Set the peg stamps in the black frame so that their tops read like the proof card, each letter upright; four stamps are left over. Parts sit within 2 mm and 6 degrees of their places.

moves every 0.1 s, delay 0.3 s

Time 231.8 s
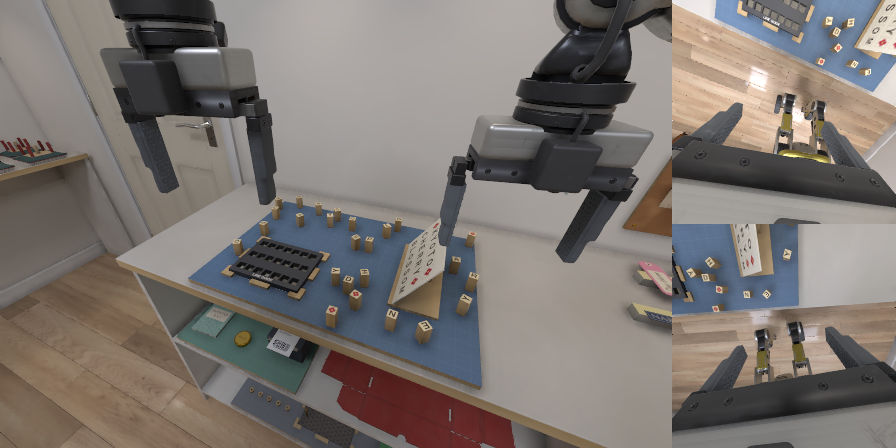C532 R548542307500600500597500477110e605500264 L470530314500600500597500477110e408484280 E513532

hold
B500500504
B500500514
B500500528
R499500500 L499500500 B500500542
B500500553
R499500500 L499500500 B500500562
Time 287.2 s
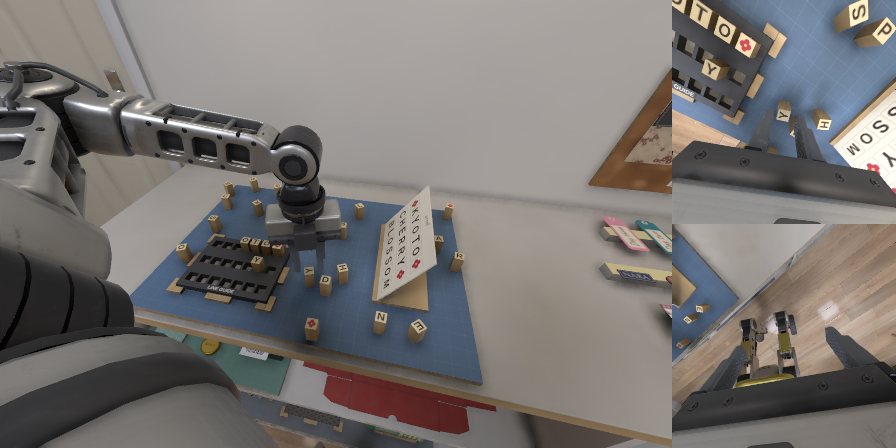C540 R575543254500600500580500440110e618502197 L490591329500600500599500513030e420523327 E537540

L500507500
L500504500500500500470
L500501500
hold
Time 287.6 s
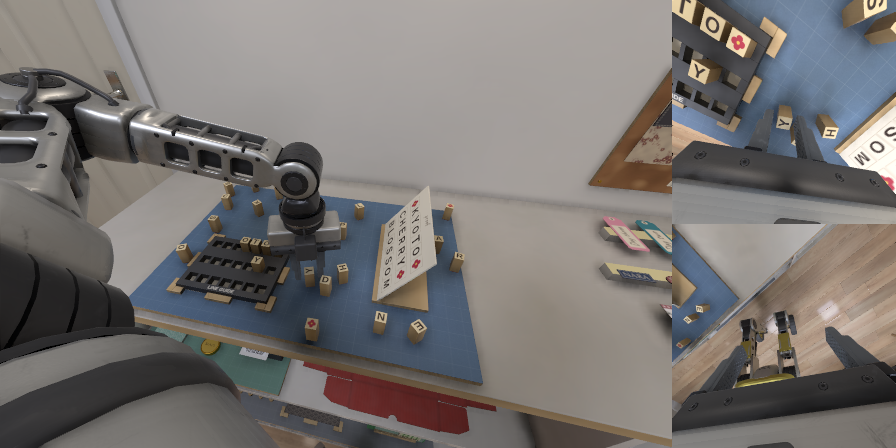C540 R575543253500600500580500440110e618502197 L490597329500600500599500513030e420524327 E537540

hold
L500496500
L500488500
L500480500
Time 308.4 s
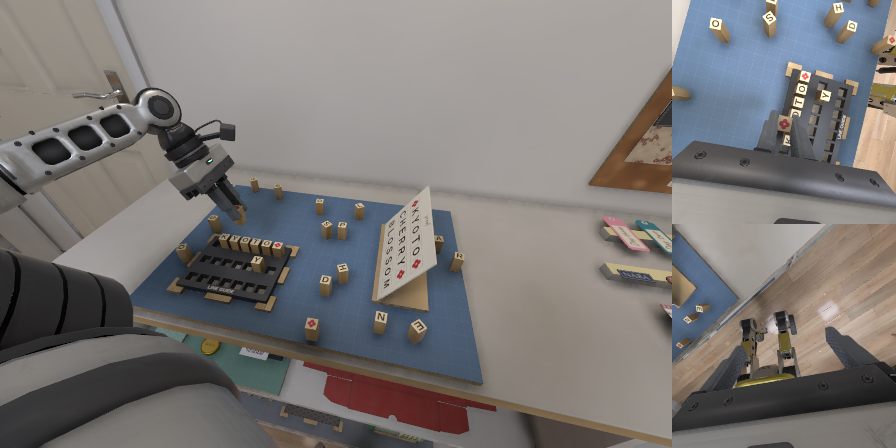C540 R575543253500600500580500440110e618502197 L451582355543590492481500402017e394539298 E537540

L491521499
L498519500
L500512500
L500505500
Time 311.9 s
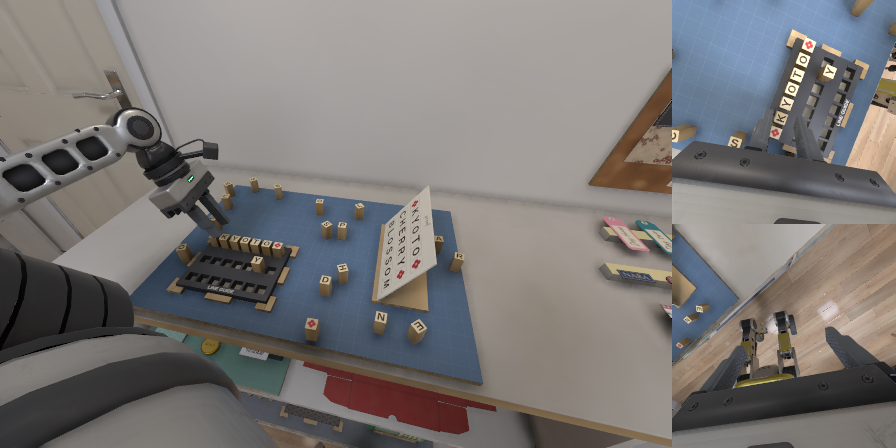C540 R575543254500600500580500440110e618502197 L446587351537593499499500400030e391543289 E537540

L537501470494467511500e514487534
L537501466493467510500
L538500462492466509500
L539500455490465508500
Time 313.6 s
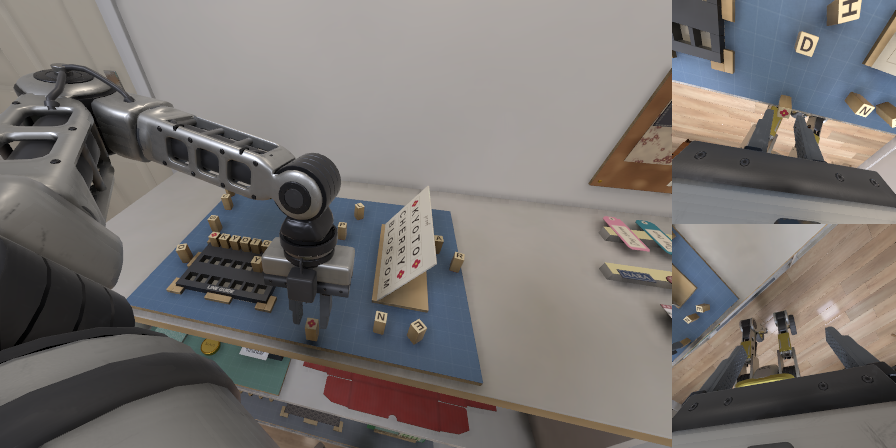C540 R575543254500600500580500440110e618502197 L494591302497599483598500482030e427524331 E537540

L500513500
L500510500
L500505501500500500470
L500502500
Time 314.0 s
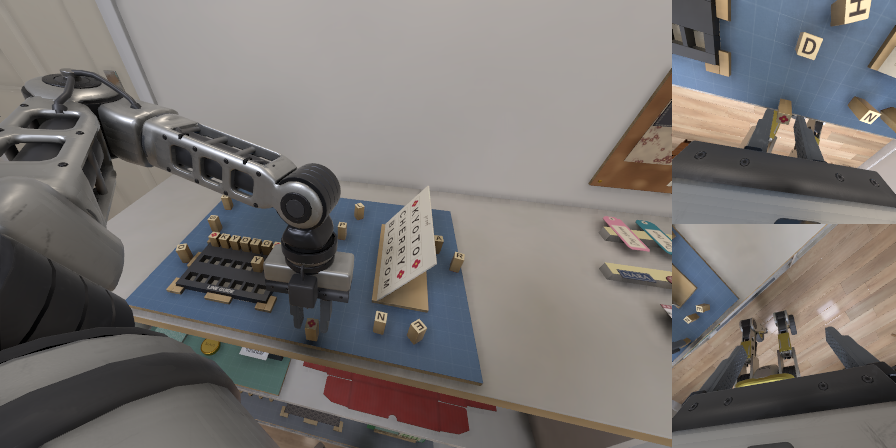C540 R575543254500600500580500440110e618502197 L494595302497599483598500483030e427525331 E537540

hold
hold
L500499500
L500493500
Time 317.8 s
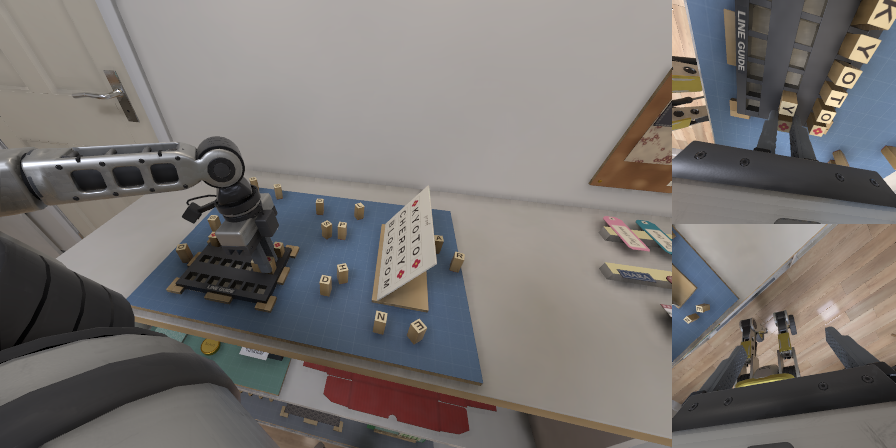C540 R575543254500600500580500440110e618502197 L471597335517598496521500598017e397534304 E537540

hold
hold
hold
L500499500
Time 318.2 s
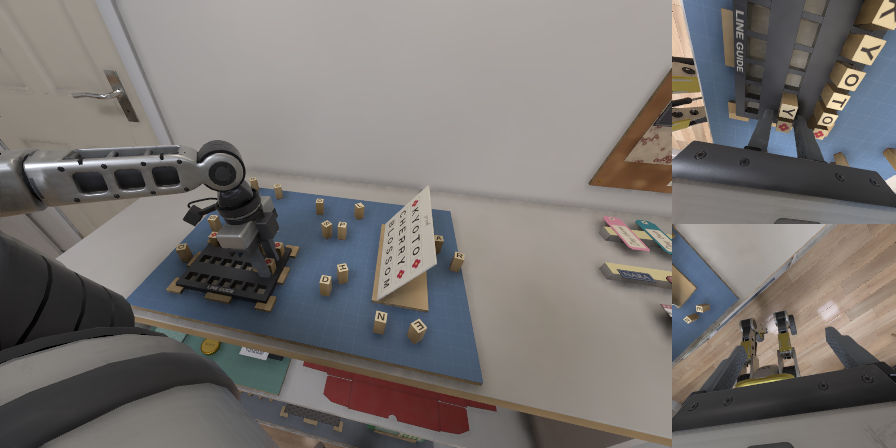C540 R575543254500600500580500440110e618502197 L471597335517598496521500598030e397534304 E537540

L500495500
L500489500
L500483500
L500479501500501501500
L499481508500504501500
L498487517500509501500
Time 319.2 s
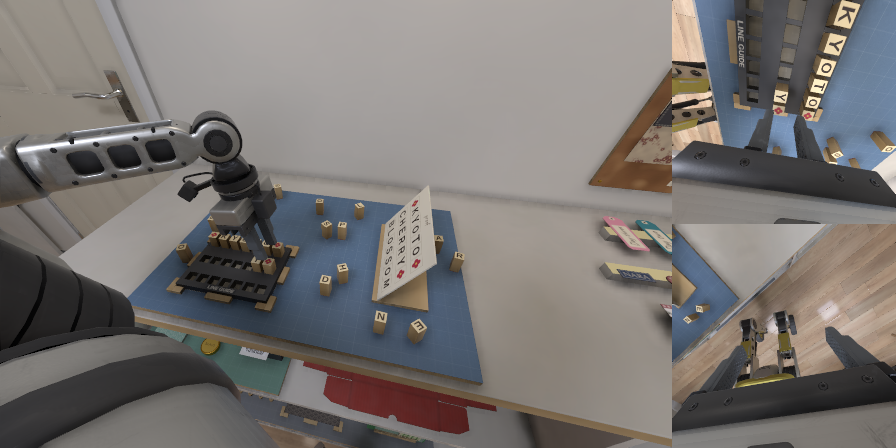C540 R575543254500600500580500440110e618502197 L470588337516599496526500597030e398533306 E537540

L492500561504532504500e530486527
L492500563505532504500
L493500564505529503500
L494501561505524503500
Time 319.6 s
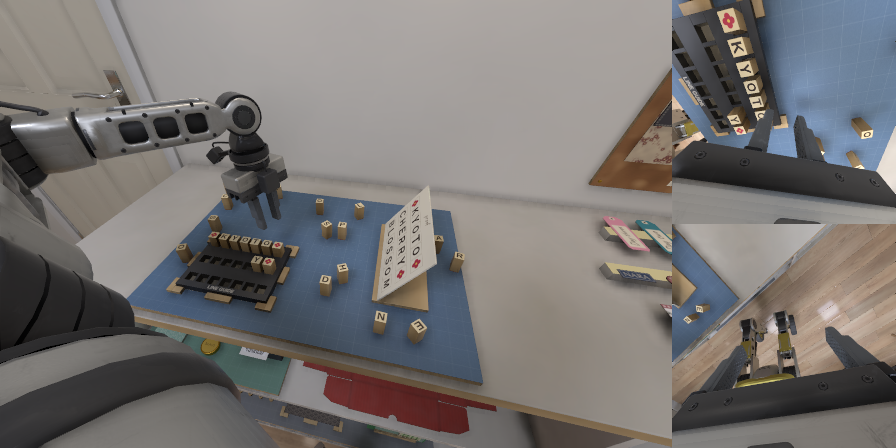C540 R575543253500600500580500440110e618501197 L468587360508600494563500577030e408529317 E537540

L494500555504517502500
L495501546503511501500
L497506532
L498510520501502501500
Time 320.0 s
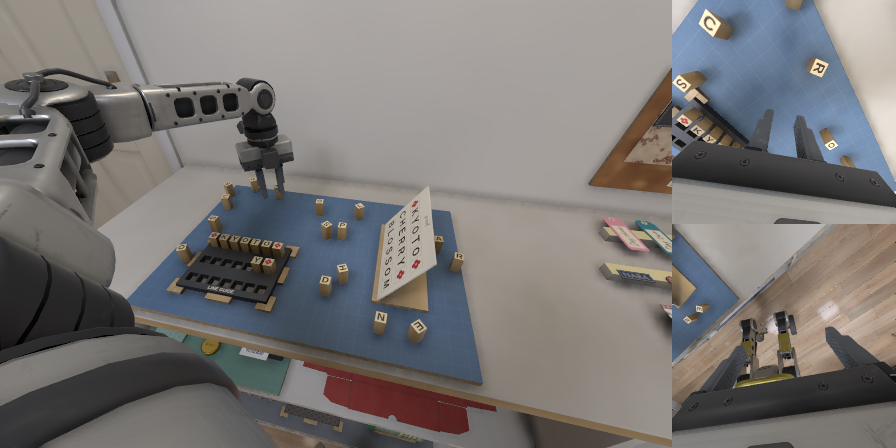C540 R575543253500600500580500440110e618502197 L465587387501600498590500544030e423525329 E537540

L498508510
L499504504501500500500
hold
hold
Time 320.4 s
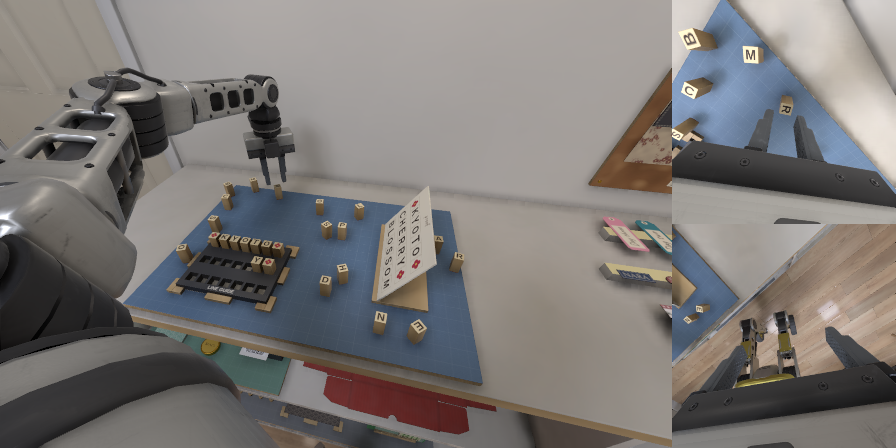C540 R575543253500600500580500440110e618502197 L463589401500600499594500535030e437527335 E537540

hold
L500506500500499500500
L500512500500498500500
L501515500500498500500
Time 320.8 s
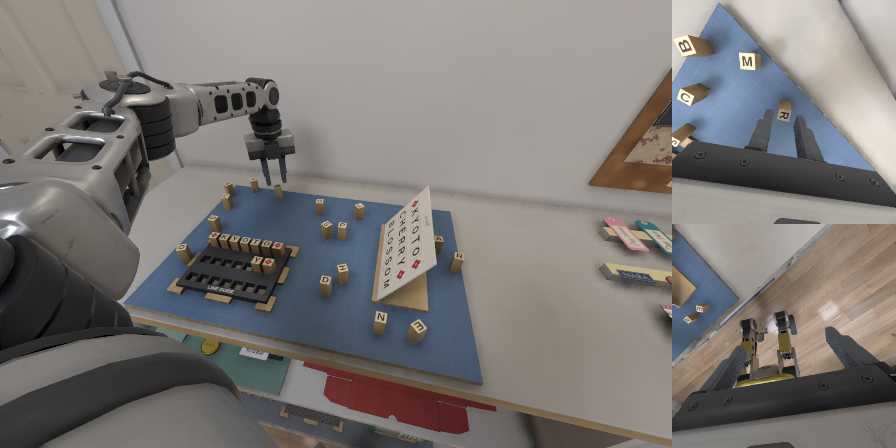C540 R575543254500600500580500440110e618502197 L463591403500600500594500534030e438527336 E537540

L501514500
L500510500
L500505500500500500470
hold
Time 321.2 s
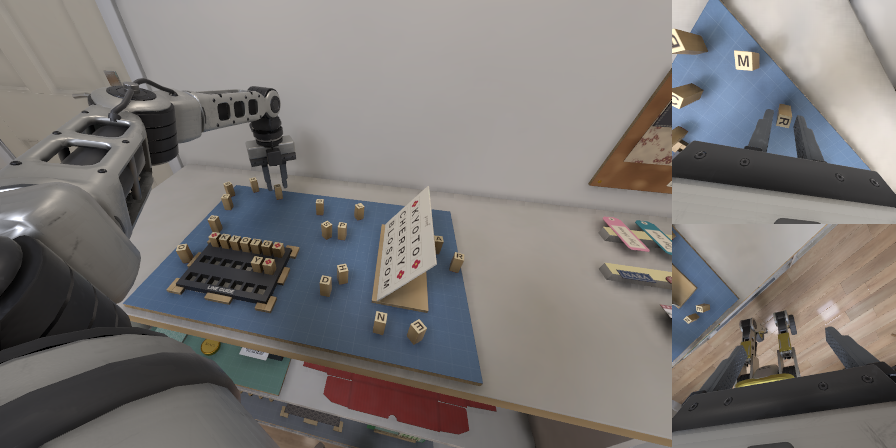C540 R575543254500600500580500440110e618502197 L463596403500600500593500536030e438529336 E537540

hold
hold
L500499500
L500493500e500494499
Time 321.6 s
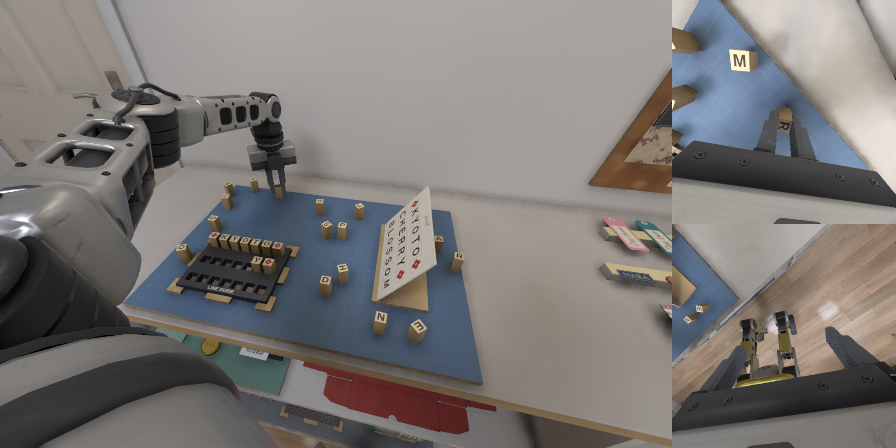C540 R575543254500600500580500440110e618502197 L463598403500600500593500537017e439530336 E537540

L500484500e499489499
L500476500
L500472498
L499477492500496500500
L498486483500491500500
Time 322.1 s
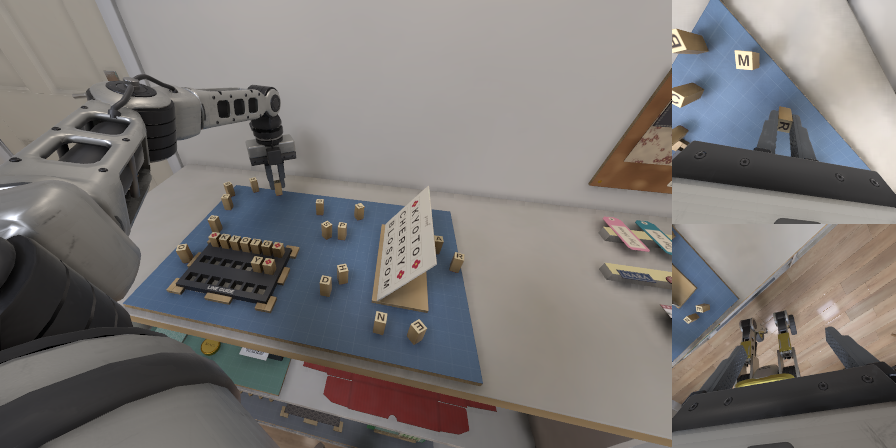C540 R575543253500600500580500439110e618501197 L463593403500600500593500536017e439527336 E537540

L498494471499484500500
L497498460499478500500
L496499450500473500500
L496500443500470500500
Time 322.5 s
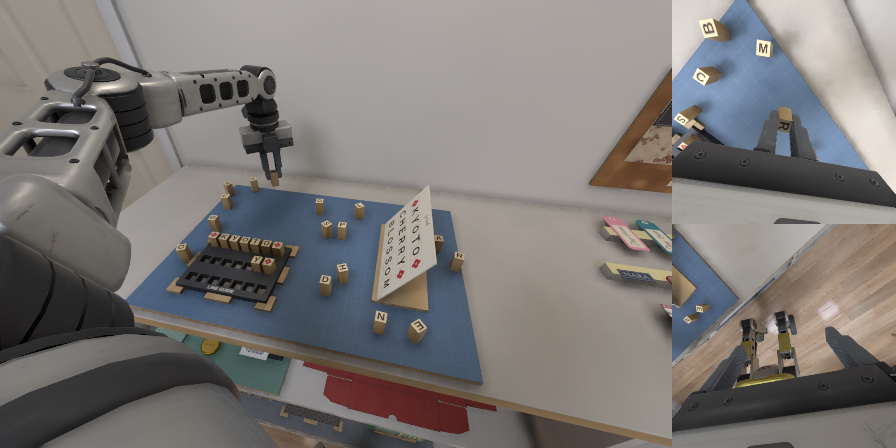C540 R575543254500600500580500440110e618501197 L463584398500600501589500545017e433523333 E537540

L497500440499468499500
L497500439499468499500
L496500439499472500500
L496500441499476500500
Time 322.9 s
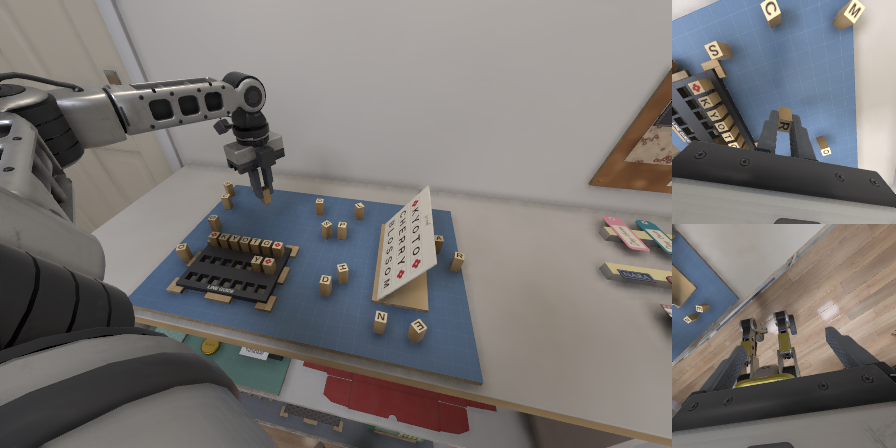C540 R575543254500600500580500440110e618502197 L461584375500600501563499578017e414526323 E537540

L496500448499483500500
L497501457499490500500
L498505469499495500500e490511483
L499510481
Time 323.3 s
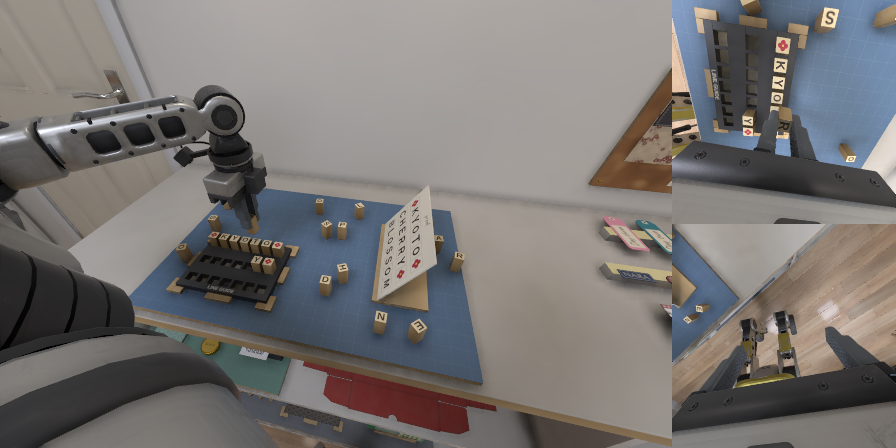C540 R575543254500600500580500440110e618502197 L460584349500600501528499596017e401532310 E537540

L499517491
L499521497499500500500
L500516500
L500508501
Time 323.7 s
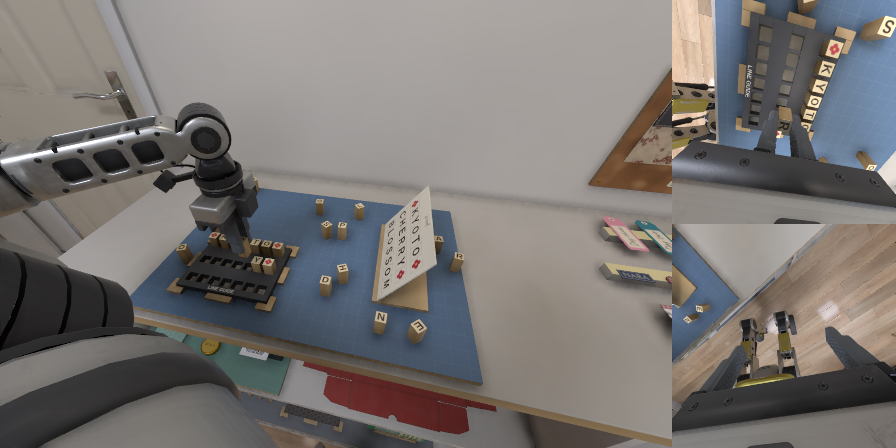C540 R575543254500600500580500440110e618502197 L459587337500600501521499598017e396537302 E537540

L500503500
L500501500
hold
hold
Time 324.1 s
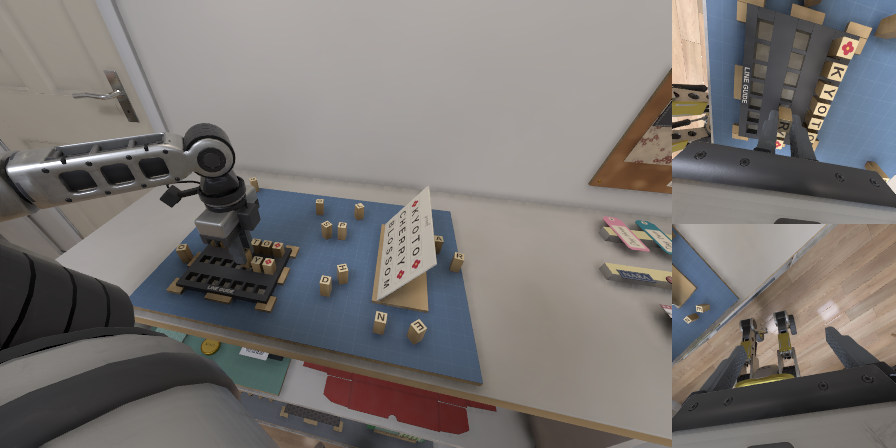C540 R575543253500600500580500440110e618502197 L459593337500600500521500598017e396537301 E537540

L500501500
L499503500
L499505500
L500508500
L500510500
L500510500
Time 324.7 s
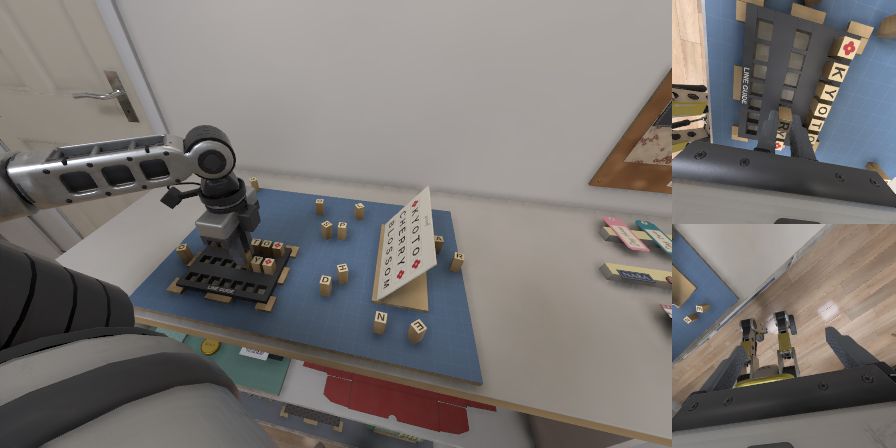C540 R575543254500600500580500440110e618502197 L458594337500600500521500598017e396536301 E537540

L500506500
hold
hold
L500501500500500500513
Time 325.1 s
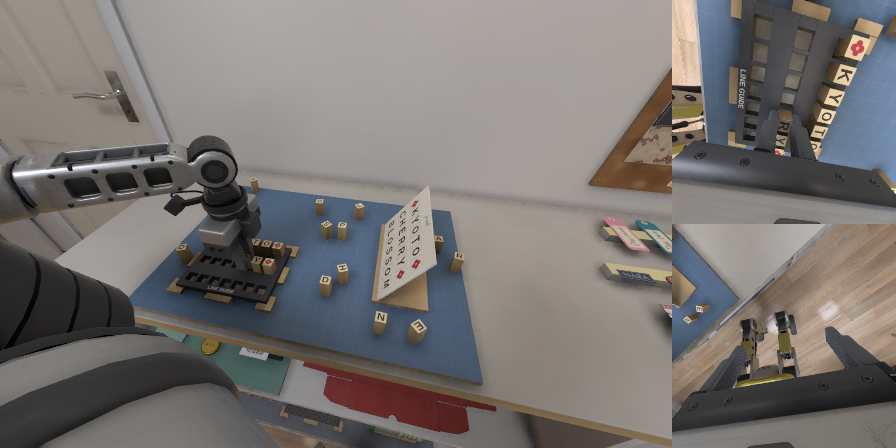C540 R575543254500600500580500440110e618502197 L458598337500600500521500598017e396536302 E537540

hold
L500501500
hold
L500497500
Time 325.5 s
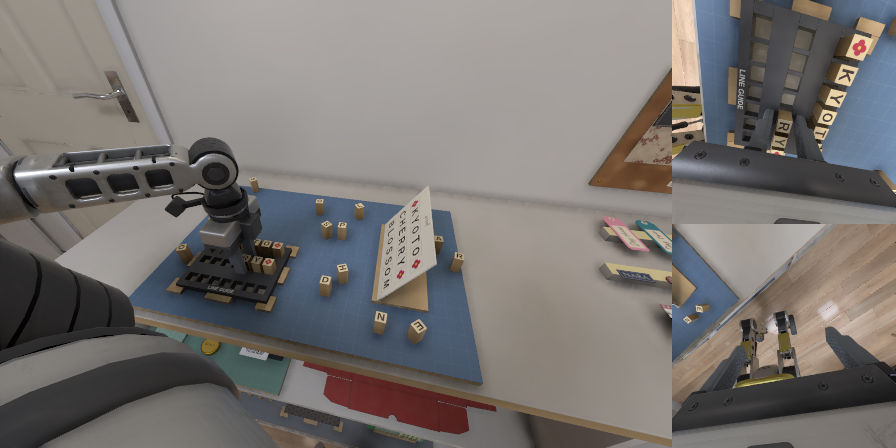C540 R575543253500600500580500440110e618502197 L458598337500600500521500598030e396536302 E537540

L500492500
L500485500
L500480500
L505477500
L515477500
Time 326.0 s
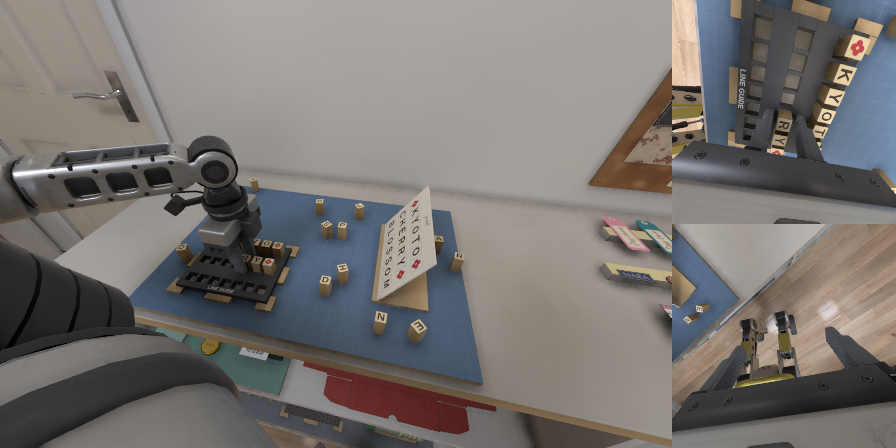C540 R575543254500600500580500440110e618502197 L458596337500600500521500598030e396536301 E537540

L527476501500501500500
L538475501500502500500
L546474500500502500500
L551473501500503500500
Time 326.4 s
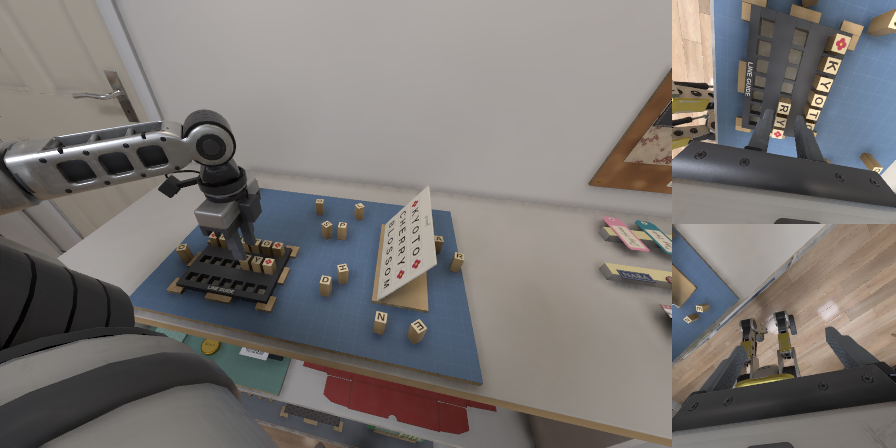C540 R575543254500600500580500440110e618502197 L461587337500600500521500598030e397535304 E537540

L553474501500503500500e543469535
L553476500500503500500
L554478500500503500500
L556482499499503499500
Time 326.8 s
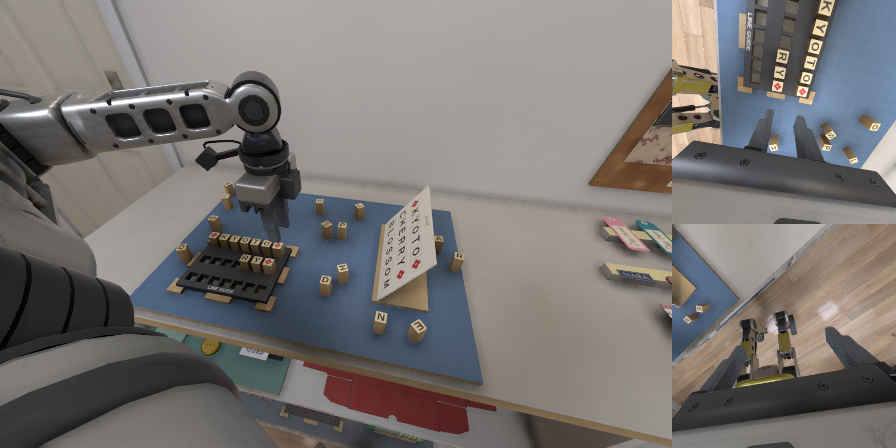C540 R575543254500600500580500440110e618502197 L481575337500600500525500597030e411526320 E537540

L557486499500503499500
L558490498500504500500
L559493498500504500500e558485507
L559497498500503499500
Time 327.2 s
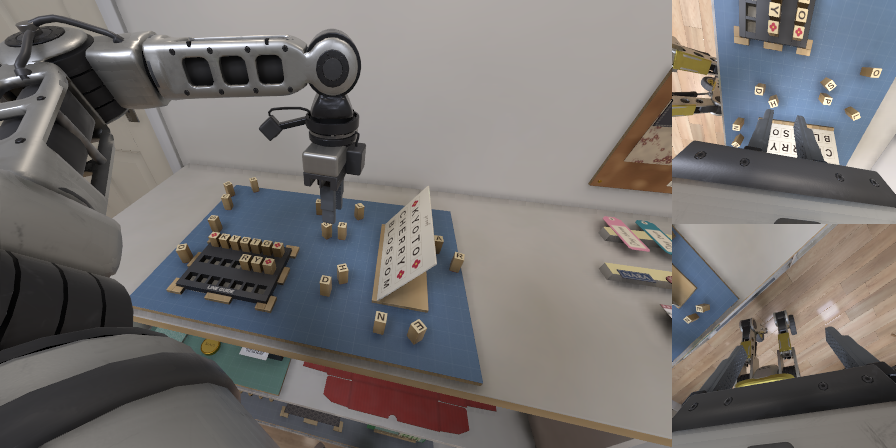C540 R575543254500600500580500440110e618502197 L505566337500600500529500596030e433513332 E537540

L558502498501503499500
L557509498500503499500
L554518500500503499500
L549529503501503500500
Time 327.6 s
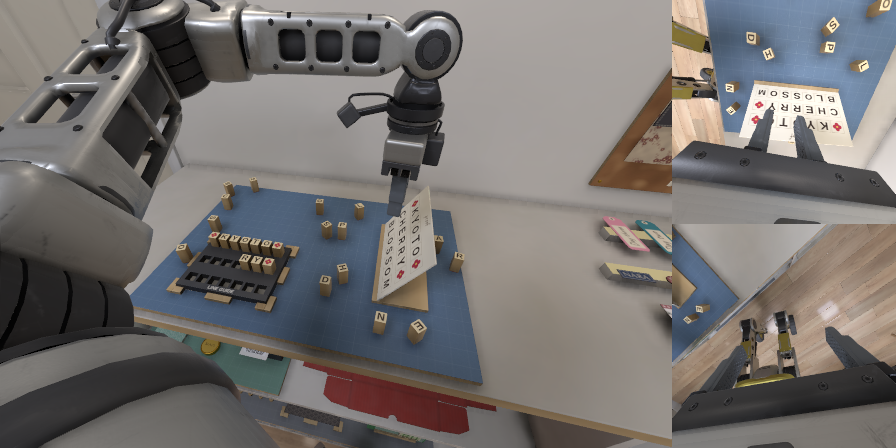C540 R575543254500600500580500440110e618502197 L531562337499600500534500594030e459507336 E537540

L538539505501502500500e541518492
L527545506
L516542506
L509536505501501499500
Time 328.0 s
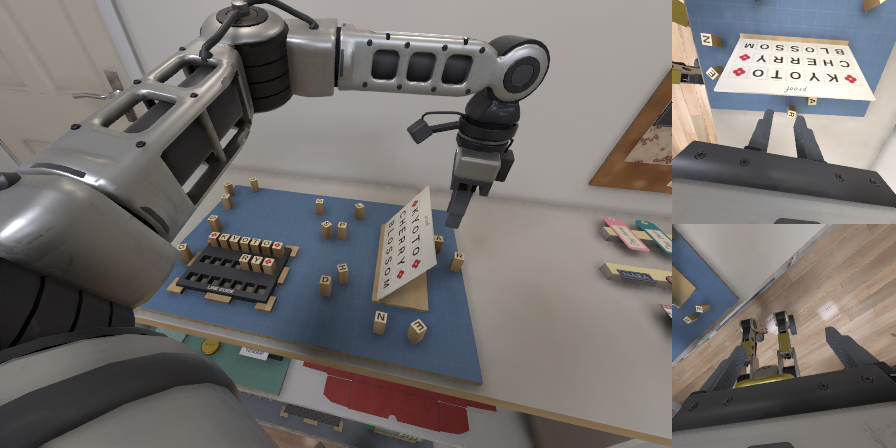C540 R575543254500600500580500440110e618502197 L555570336499600500538501592030e483511333 E537540

L505525503
L502513502
hold
hold
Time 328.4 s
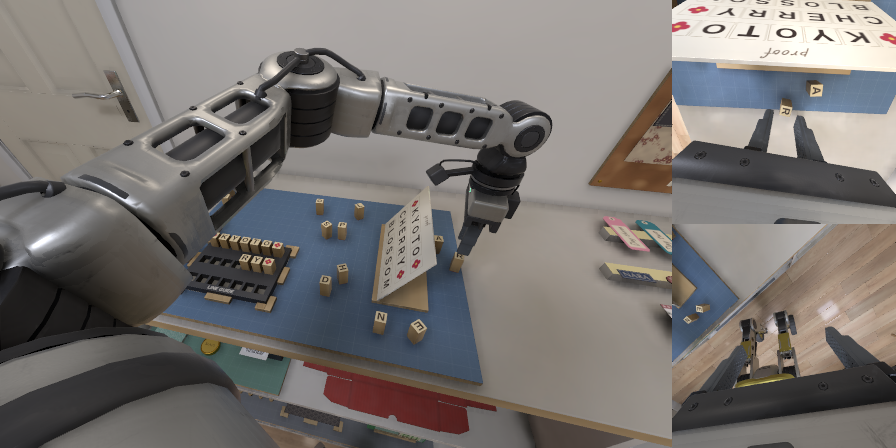C540 R575543254500600500580500440110e618502197 L563587338500600500539500592030e492521331 E537540

hold
hold
L499506499
L499511499
L500514500
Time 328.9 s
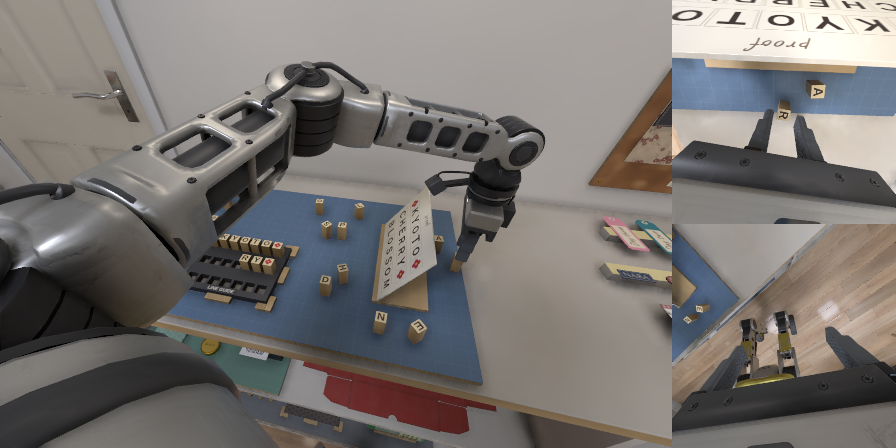C540 R575543254500600500580500440110e618502197 L564591339500600500539500592030e493523331 E537540

L501514500
L500510500
L499505500500500500470
hold
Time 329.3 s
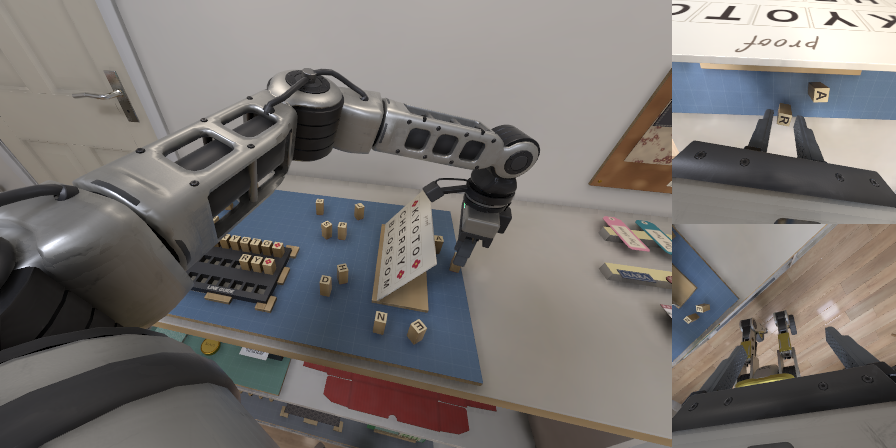C540 R575543254500600500580500440110e618502197 L564595338500600501539500592030e493525331 E537540

L500501500
hold
L500499500
L500493500
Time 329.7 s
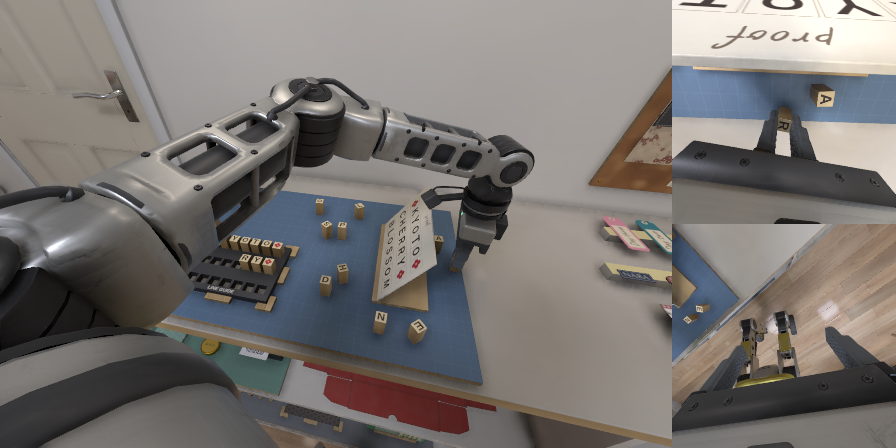C540 R575543254500600500580500440110e618502197 L564597338500600500539500592017e494526331 E537540

L500484500
L500476500e500484499
L500470500
L496466499
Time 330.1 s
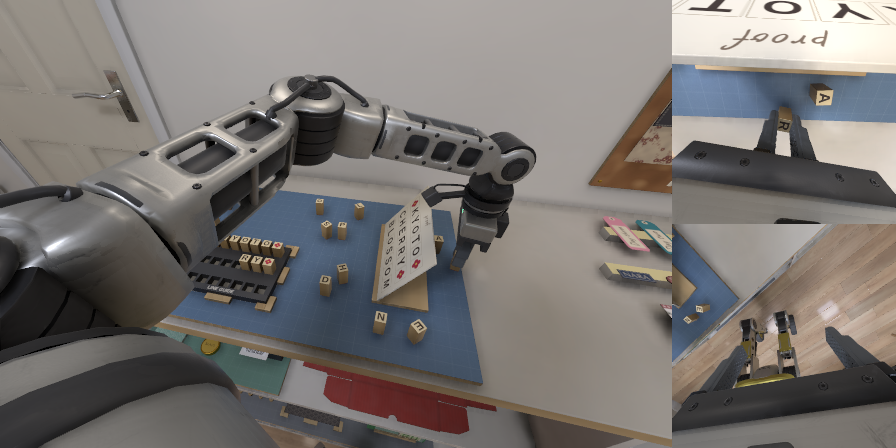C540 R575543253500600500580500440110e618502197 L564595338500600500539500592017e493526331 E537540

L491464498499499500500
L485458496499498500500
L479452495500498500500
L467454497500498501500e467474504
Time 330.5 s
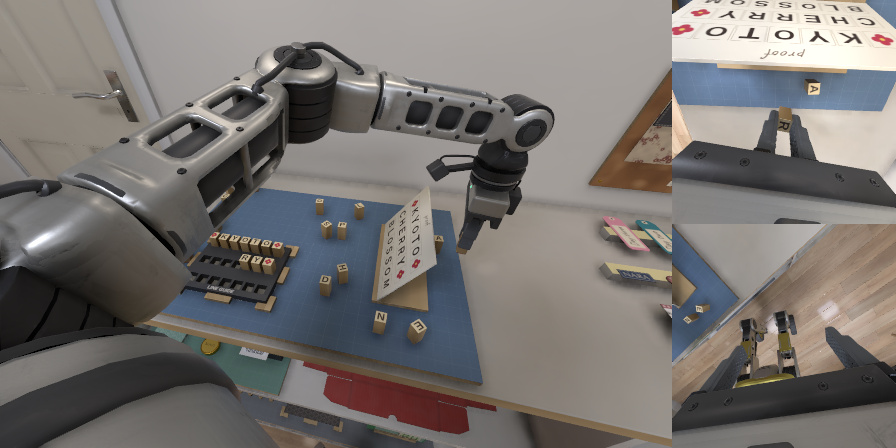C540 R575543254500600500580500440110e618502197 L562582338500600500539500592017e492519331 E537540

L456461498499497501500e457477505
L446474500499496501500e447486506
L440485501500497501500e441495505
L438494503500497500500e439502502
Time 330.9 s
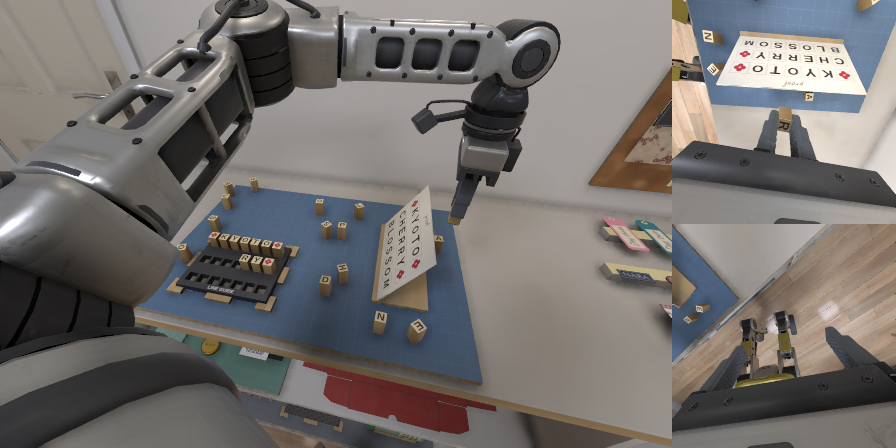C540 R575543254500600500580500440110e618502197 L551562337500600500536500593017e481509333 E537540

L437500503499497500500e438506497
L437507503499497501500e440514494
L437511503500497501500e441520490
L438515503500497501500e443523485
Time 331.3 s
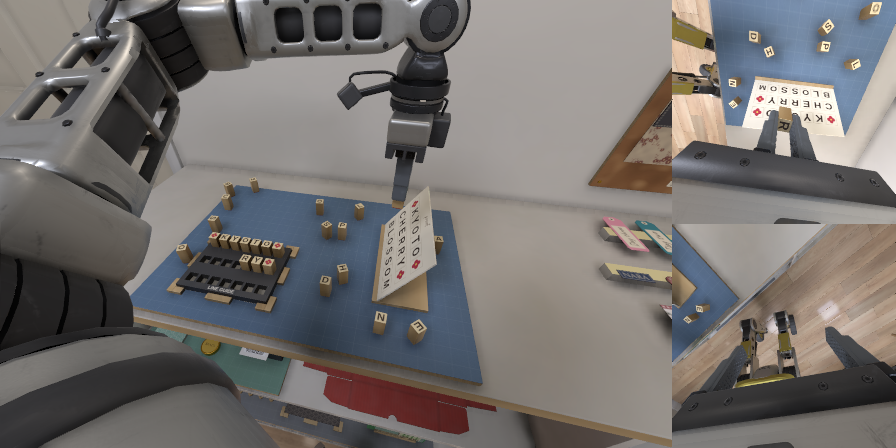C540 R575543254500600500580500440110e618502197 L525556337501600500531499595017e456505335 E537540

L439519502499497501500e445527480
L441524501499496501500e448529475
L443527501500497501500
L444529500500498501500
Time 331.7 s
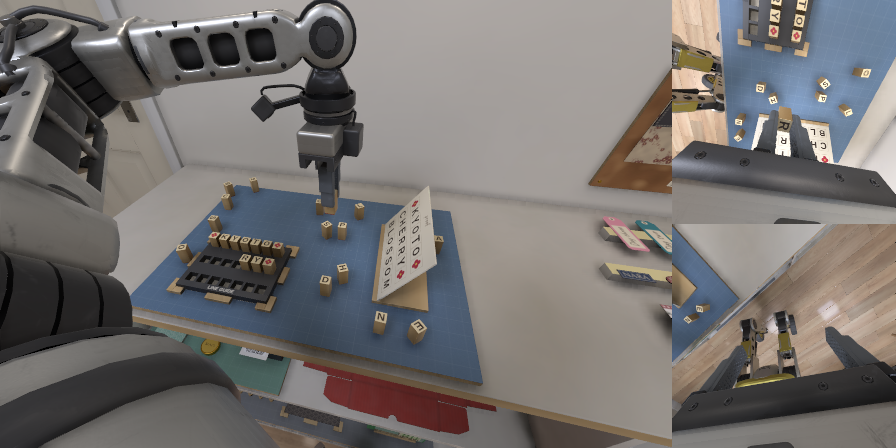C540 R575543254500600500580500440110e618502197 L497561338501600500527500596017e429513330 E537540

L445530500500498500500
L448529500500498500500
L454527500
L466525500e482519469
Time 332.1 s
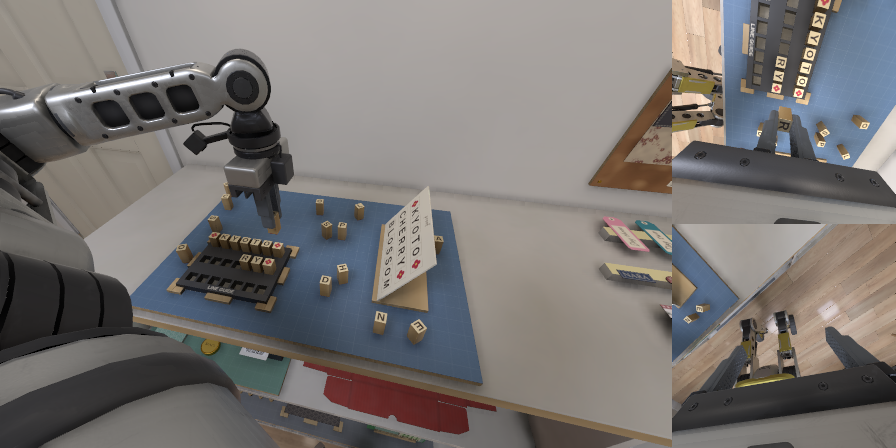C540 R575543254500600500580500440110e618502197 L472573338500600500523500597017e407527317 E537540

L477523500e490512479
L489522501e495506489
L497522500
L500516500
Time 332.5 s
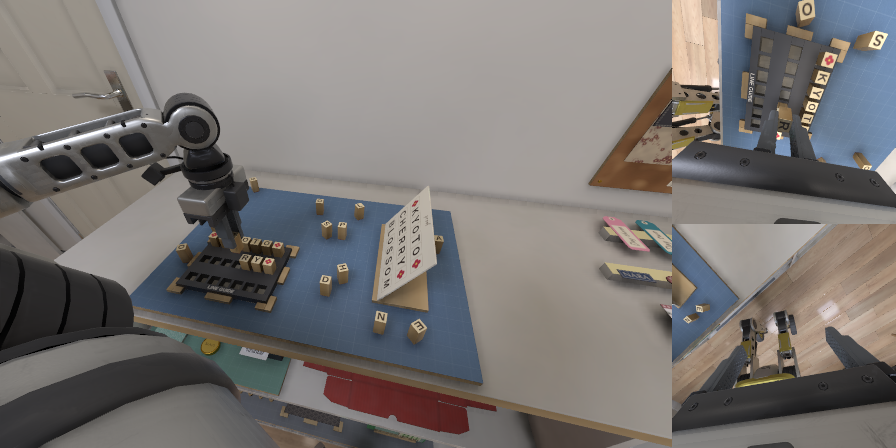C540 R575543253500600500580500439110e618501197 L454584338501600500522500598017e395538300 E537540

L500508500
hold
L501501500
hold
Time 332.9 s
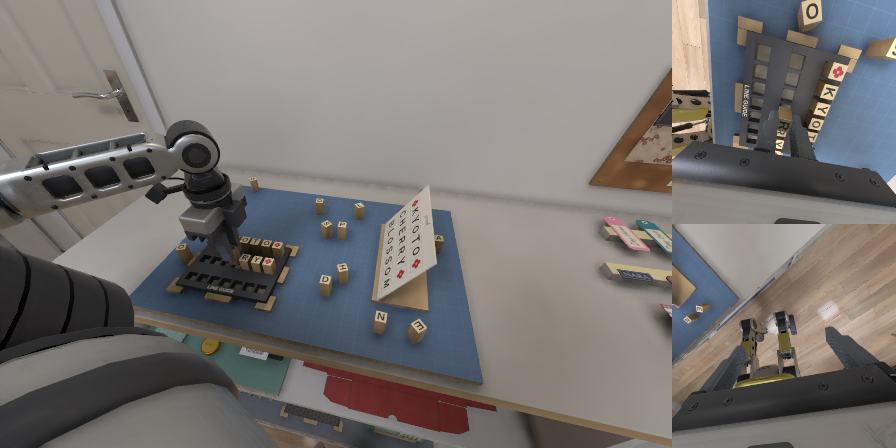C540 R575543254500600500580500440110e618501197 L453592338500600500522500598017e393539297 E537540

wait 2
L500500500
L500501501500499500500
L499505501
L499508500
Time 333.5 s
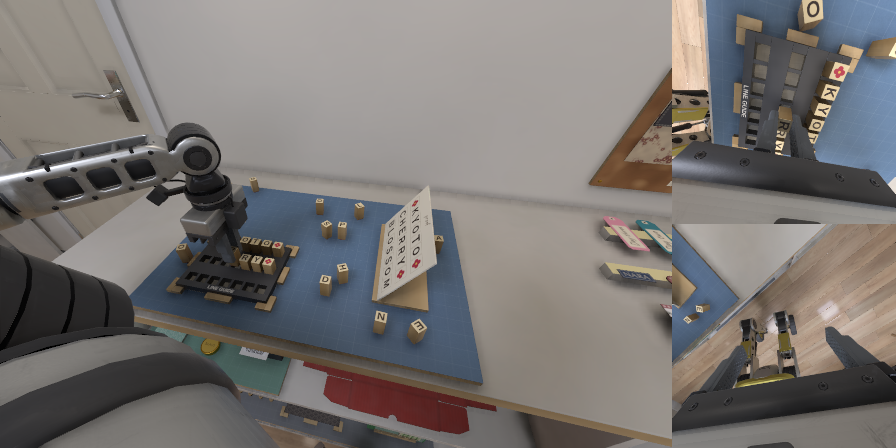C540 R575543254500600500580500440110e618501197 L453593338500600500522500598017e394539297 E537540

L500510500
L500510500
L500506500
hold
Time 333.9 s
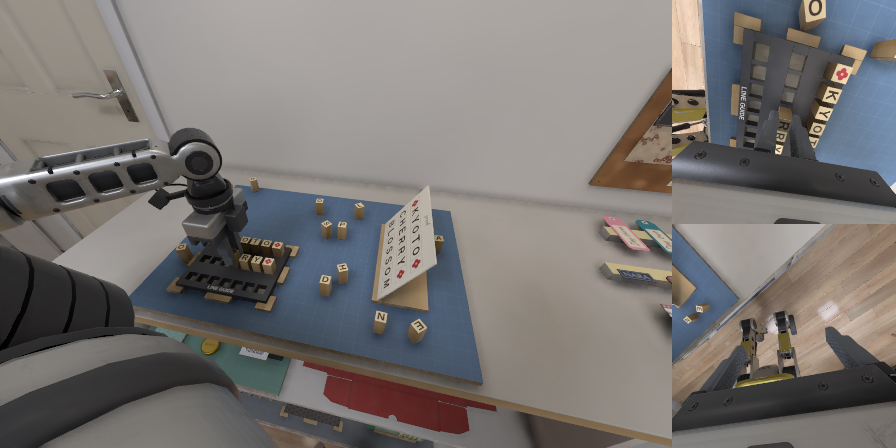C540 R575543254500600500580500440110e618501197 L453595338500600500521500598017e393539297 E537540

hold
L500501500500500500513
hold
hold
hold
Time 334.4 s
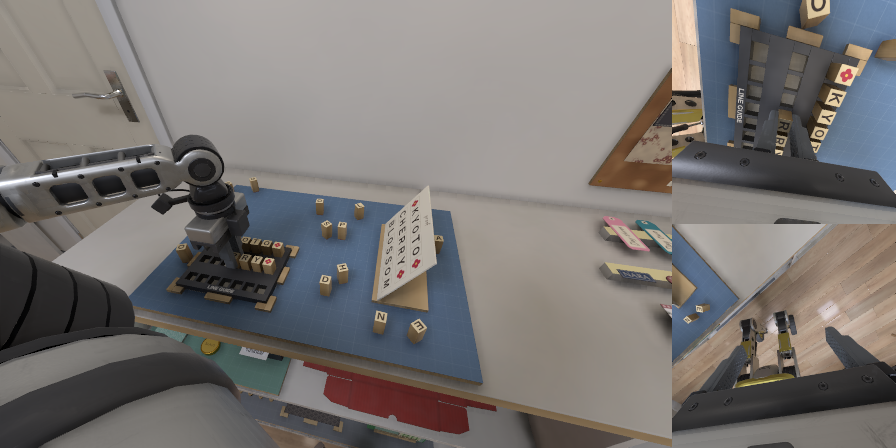C540 R575543254500600500580500440110e618502197 L453597338500600500521500598017e394539297 E537540

L500497500
L500492500
L500486500
L500480500
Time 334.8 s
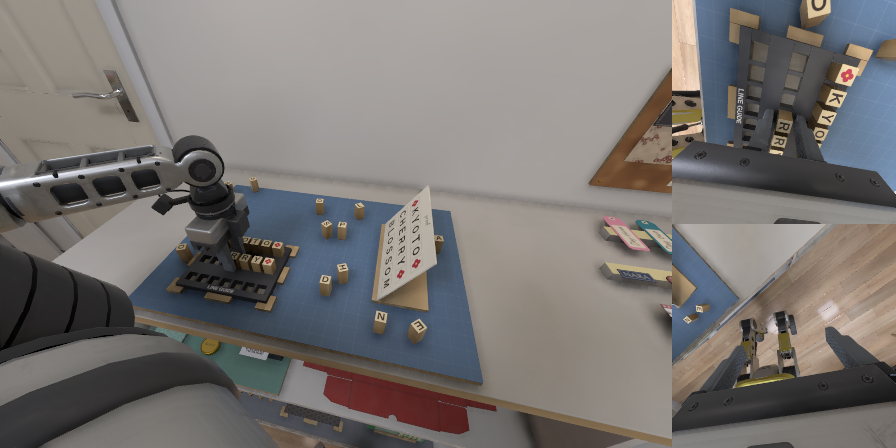C540 R575543254500600500580500440110e618501197 L453597338500600500521500598030e394538297 E537540

L504480499500503500500
L512485498500507500500
L524491497500513501500
L536496496500521501500
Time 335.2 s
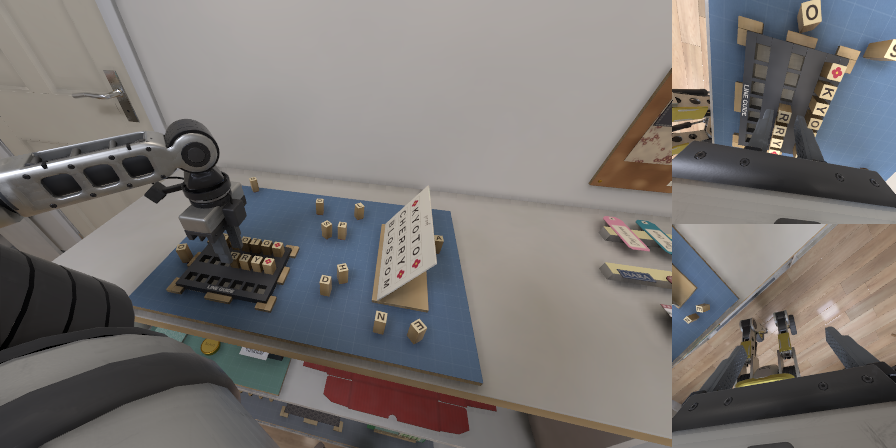C540 R575543254500600500580500440110e618502197 L453590338500600500521500598030e393539297 E537540

L547499493500528500500
L555501492500533500500
L559501492500535500500e544473545
L560501492499535499500
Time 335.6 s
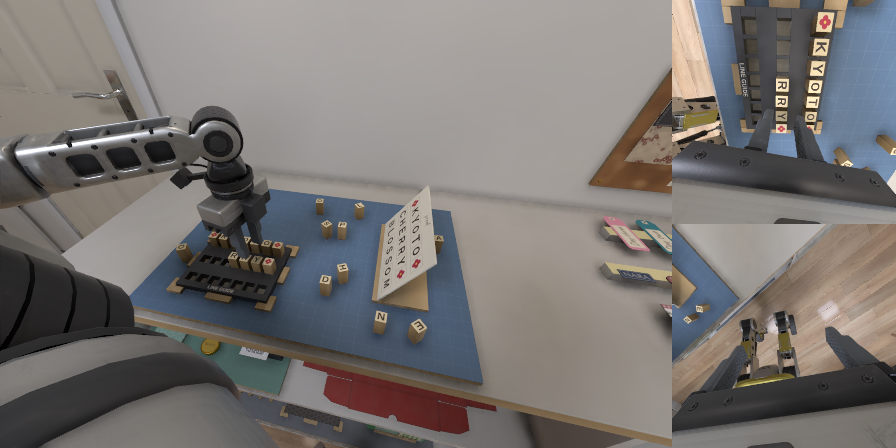C540 R575543254500600500580500440110e618501197 L465587337499600500545500589030e398534305 E537540

L556499492500533499500
L549500493500529499500
L538503495500522499500
L525507497500515500500
